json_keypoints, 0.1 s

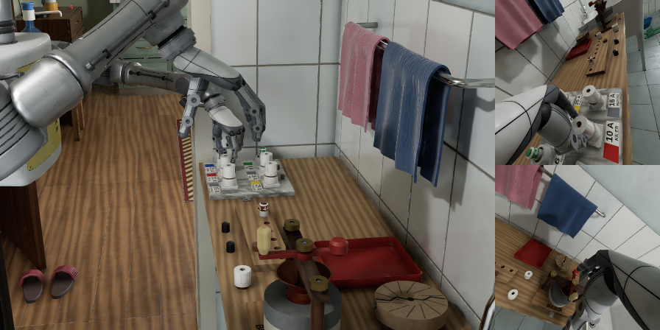R 536 -288 1169, 0 0 -100, 100 0 0, 104, tips 9 -10 133, 25 112 135, 7 113 135, -11 113 131. L 494 449 855, 0 0 -100, -77 63 0, 14, tips 15 -28 134, 16 -71 136, 7 -47 72, -11 -44 63. Base. Camera 625 -1321 1492, -4 94 -35, 100 4 0
{"right": {"points": [536.7, -287.8, 1288.6, 474.6, -287.8, 1168.8, 598.3, -287.8, 1168.5], "thumb": [8.8, -10.0, 133.1], "index": [24.9, 112.2, 134.9], "middle": [6.5, 112.7, 135.3], "ring": [-11.4, 113.1, 131.4]}, "left": {"points": [493.5, 448.4, 975.0, 480.4, 459.5, 855.0, 507.2, 437.7, 855.0], "thumb": [14.9, -28.2, 134.2], "index": [15.9, -70.5, 136.0], "middle": [6.8, -47.3, 72.0], "ring": [-10.6, -44.4, 63.2]}, "base": [0.0, 0.0, 0.000]}

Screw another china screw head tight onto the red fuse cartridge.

{"right": {"points": [536.6, -288.0, 1288.6, 474.4, -288.0, 1168.8, 598.1, -288.0, 1168.5]}, "left": {"points": [492.6, 446.7, 974.9, 486.1, 455.1, 855.0, 497.5, 438.7, 854.9], "thumb": [16.7, -53.3, 126.3], "index": [20.8, -42.1, 125.1], "middle": [6.8, -47.3, 68.9], "ring": [-10.6, -44.9, 61.2]}}
